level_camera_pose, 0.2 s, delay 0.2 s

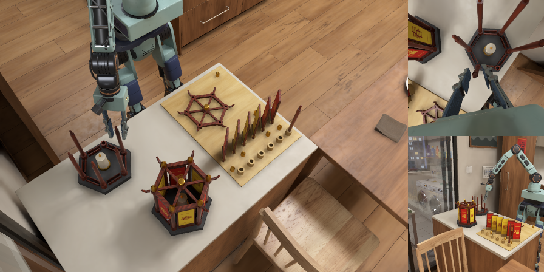R -256 1016 631, -1 97 -24, -100 1 6, 34. Base. Camera 1190, 4 85 52, 100 -4 0
R436754408499597476400501506034 B500500500

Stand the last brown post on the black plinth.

R436747408
